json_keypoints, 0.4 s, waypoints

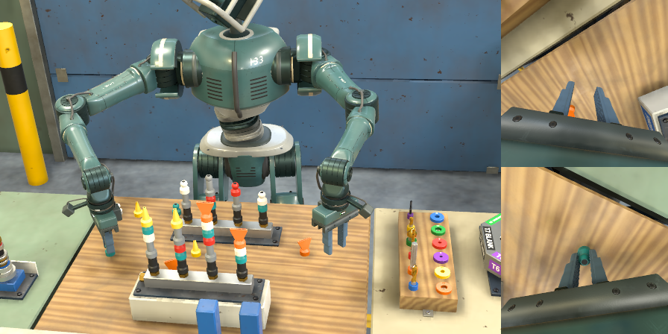R 528 -329 33, -1 -1 -100, -88 -48 1, 18. L 628 266 105, 0 -1 -100, 67 -74 1, 36. Base. Camera 2057 207 1179, -86 -8 -51, -6 100 -6
{"right": {"points": [528.7, -328.1, 153.4, 544.8, -319.6, 33.3, 511.4, -338.1, 33.5]}, "left": {"points": [628.0, 266.6, 225.3, 647.1, 245.4, 105.5, 609.7, 286.6, 105.1]}, "base": [0.0, 0.0, 0.000]}

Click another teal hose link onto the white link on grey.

{"right": {"points": [487.3, -243.0, 285.9, 501.8, -235.3, 165.8, 471.8, -251.8, 166.0]}, "left": {"points": [628.0, 267.0, 225.4, 647.0, 245.6, 105.6, 609.6, 286.7, 105.2]}}
